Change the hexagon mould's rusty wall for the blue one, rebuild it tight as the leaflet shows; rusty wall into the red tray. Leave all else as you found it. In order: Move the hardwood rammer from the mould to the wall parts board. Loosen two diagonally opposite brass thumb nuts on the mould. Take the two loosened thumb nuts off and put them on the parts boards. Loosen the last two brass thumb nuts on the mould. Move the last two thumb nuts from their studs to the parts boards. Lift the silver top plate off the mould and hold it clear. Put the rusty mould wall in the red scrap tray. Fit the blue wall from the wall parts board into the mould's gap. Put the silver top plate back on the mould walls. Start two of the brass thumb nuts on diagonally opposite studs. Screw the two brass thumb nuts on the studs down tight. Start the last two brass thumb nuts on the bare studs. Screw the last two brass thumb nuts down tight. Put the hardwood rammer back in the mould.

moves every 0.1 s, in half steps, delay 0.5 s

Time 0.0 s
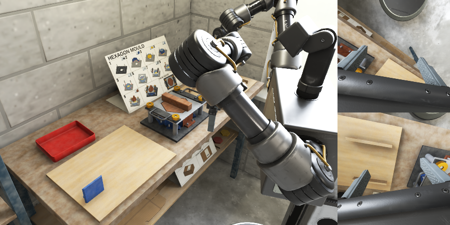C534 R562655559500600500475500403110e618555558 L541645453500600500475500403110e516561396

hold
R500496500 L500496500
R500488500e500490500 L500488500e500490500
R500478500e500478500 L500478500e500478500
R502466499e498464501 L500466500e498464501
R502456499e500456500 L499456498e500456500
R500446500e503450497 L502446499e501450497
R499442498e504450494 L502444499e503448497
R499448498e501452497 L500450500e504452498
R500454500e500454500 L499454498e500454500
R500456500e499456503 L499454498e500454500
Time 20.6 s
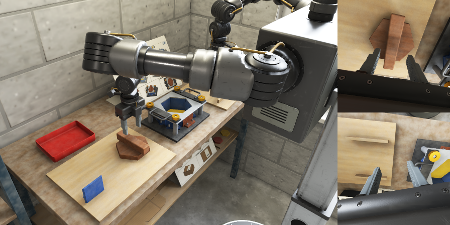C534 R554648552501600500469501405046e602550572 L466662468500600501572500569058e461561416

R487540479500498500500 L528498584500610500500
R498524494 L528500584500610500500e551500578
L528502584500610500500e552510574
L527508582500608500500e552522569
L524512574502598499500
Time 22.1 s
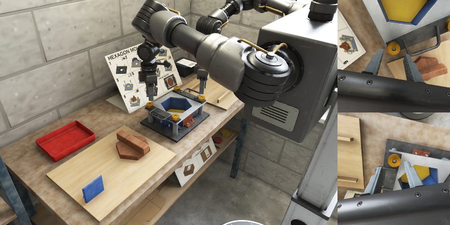C534 R541658531500600501474501403046e582558562 L480658514500600500525500403046e488558459

R499544498500540500500e493532499 L500532500500564500500
R499538498500526500500 L499534498502558499500
R500528500 L499532498502540499500
R500514500501504502500 L501528497500520500500
R500506500501500502460 L500522500500508500460
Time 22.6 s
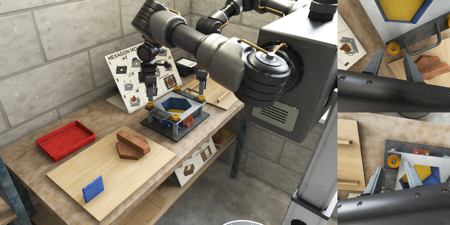C534 R541661530500600500462500408046e582562563 L480659514500600500514500401046e489558460

R502500499500500500460 L500512500500502500460
R500500500500500500460 L500504500500500500460
R499498498500500500460 L500500500500500500465
R500498500500500500490
R500498500500500500490
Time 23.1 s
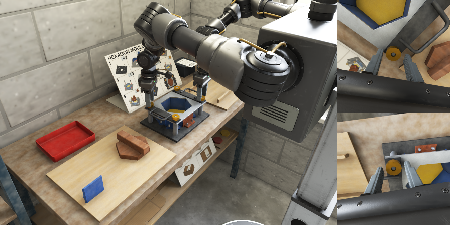C534 R540668530500600500447500415046e582567563 L480667514500600500478500403046e490562462

R500498500500500500490
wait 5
R500498500500456500500 L499500498500454500500
R500498500500412500500 L499500498500410500500
R500498500500386500500e490476491 L499500498500386500500e481538484
R500498500500384500500 L499500498500384500500
R499498498500382500500 L499500498500382500500
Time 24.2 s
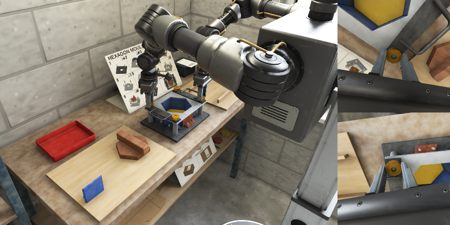C534 R540668530500600500448500415033e582567563 L480668514500600500477500403031e490563462

R499498498500384500500e489476489 L499500498500384500500
R500498500500384500500 L499500498500386500500
R499498498500384500500e496490495 L499500498500386500500
R499498498500384500500 L499500498500384500500
R500498500500384500500 L499500498500384500500
